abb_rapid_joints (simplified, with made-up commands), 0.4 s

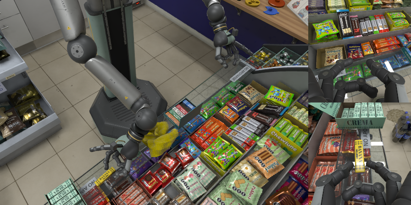R joints 33 8 -59 43 59 -79 154, 600 -336 16, 19 -75 -64, -97 -25 0, 26, tips 0 -22 146, 23 104 128, 0 22 147, -23 -22 97. L joints -35 37 3 121 -11 -29 128, 459 326 121, 78 -11 -61, -14 -99 0, 27, tips 0 23 145, 23 -104 128, 0 -21 147, -23 22 98. Torso joints 797. Base. Camera 935 -373 845, -51 32 -80, 51 86 2
T_ROB_R: MoveAbsJ [33.0,8.1,-59.3,42.7,58.8,-78.5,154.4], v10, fine, tool0;
T_ROB_R: g_MoveTo 26.1;
T_ROB_R: Set_thumb [0.0,-22.3,145.6];
T_ROB_R: Set_index [23.0,103.5,128.0];
T_ROB_R: Set_middle [0.0,21.6,146.6];
T_ROB_R: Set_ring [-23.0,-21.7,97.3];
T_ROB_L: MoveAbsJ [-34.8,36.7,2.7,120.7,-10.9,-28.7,127.6], v10, fine, tool0;
T_ROB_L: g_MoveTo 26.6;
T_ROB_L: Set_thumb [0.0,23.0,144.8];
T_ROB_L: Set_index [23.0,-103.8,127.9];
T_ROB_L: Set_middle [0.0,-21.4,146.8];
T_ROB_L: Set_ring [-23.0,21.6,97.6];
Set_torso [796.9];
Set_base [0.0,0.0,0.0];

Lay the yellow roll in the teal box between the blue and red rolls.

T_ROB_R: MoveAbsJ [32.9,7.7,-58.5,42.3,60.4,-77.9,152.4], v10, fine, tool0;
T_ROB_R: g_MoveTo 28.3;
T_ROB_R: Set_thumb [0.0,-24.6,143.3];
T_ROB_R: Set_index [23.0,103.1,127.6];
T_ROB_R: Set_ring [-23.0,-21.6,97.2];
T_ROB_L: MoveAbsJ [-34.9,36.7,2.7,120.6,-10.9,-28.6,127.6], v10, fine, tool0;
T_ROB_L: g_MoveTo 27.0;
T_ROB_L: Set_thumb [0.0,23.6,144.8];
T_ROB_L: Set_index [23.0,-103.7,128.0];
T_ROB_L: Set_middle [0.0,-21.6,146.6];
T_ROB_L: Set_ring [-23.0,21.5,97.9];
Set_base [0.1,0.0,0.0];
